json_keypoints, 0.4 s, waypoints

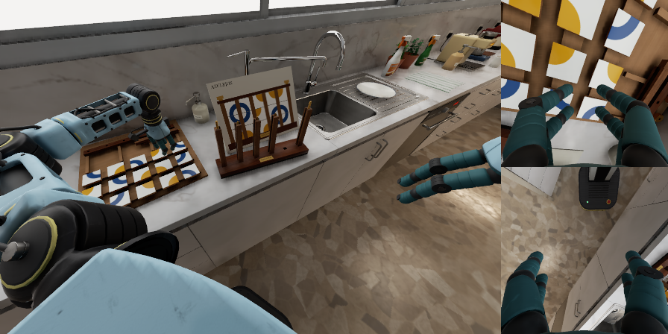R 375 -161 1244, 0 0 -100, 0 100 0, 112, tips 19 -66 131, 19 66 131, -19 66 131, -19 -66 131. L 370 605 1010, 3 18 -98, 13 98 18, 32, tips 18 24 131, 19 -24 131, -19 -24 131, -19 24 131. Base. Head 32 49. Camera 114 38 1469, 56 35 -75, 52 -85 0
{"right": {"points": [375.2, -161.3, 1363.8, 375.5, -226.8, 1243.6, 375.5, -95.1, 1244.0], "thumb": [18.6, -65.9, 131.2], "index": [18.6, 65.7, 131.2], "middle": [-18.6, 65.7, 131.2], "ring": [-18.6, -65.7, 131.2]}, "left": {"points": [366.8, 583.9, 1128.1, 373.5, 630.6, 1014.8, 366.9, 580.0, 1005.4], "thumb": [18.4, 24.4, 130.9], "index": [18.6, -23.6, 131.2], "middle": [-18.6, -24.0, 131.3], "ring": [-18.6, 24.4, 130.7]}, "base": [0.0, 0.0, 0.000], "head": [0.550, 0.849]}

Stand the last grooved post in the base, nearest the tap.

{"right": {"points": [381.5, -156.8, 1362.4, 381.1, -222.7, 1242.5, 381.1, -91.0, 1242.3]}, "left": {"points": [371.9, 587.4, 1124.4, 378.1, 633.8, 1010.9, 371.4, 583.2, 1001.7], "thumb": [18.4, 24.2, 130.4], "index": [18.6, -24.0, 130.6], "ring": [-18.6, 24.2, 131.1]}, "base": [64.0, 51.5, 0.000]}
